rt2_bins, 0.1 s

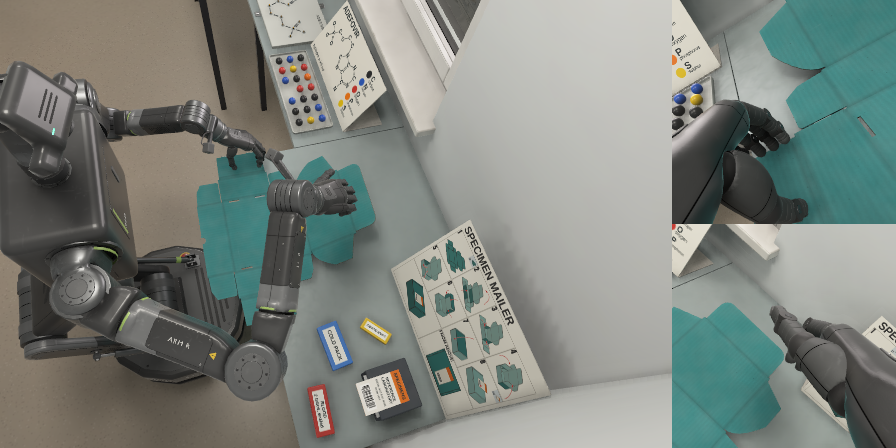R 504 -104 297, -4 13 -99, 97 23 -1, 0, tips 64 96 80, 23 80 105, 5 84 111, -13 78 105, -32 68 91. L 379 210 35, 3 -23 -97, -100 5 -5, 59, tips 11 -9 125, 21 -83 125, 4 -83 125, -13 -83 121, -28 -86 109. Base. Camera 308 -534 1200, 21 37 -90, 95 -30 10

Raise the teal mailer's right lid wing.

0 127 114 122 126 122 126 255 128 128 128 128 128 128 128 128 128 128 128 128 128 128 128 128 130 132 131 128 114 91 128 128 128 128 128 128 128 128 128 128 128 128 128 128 128 128 128 128
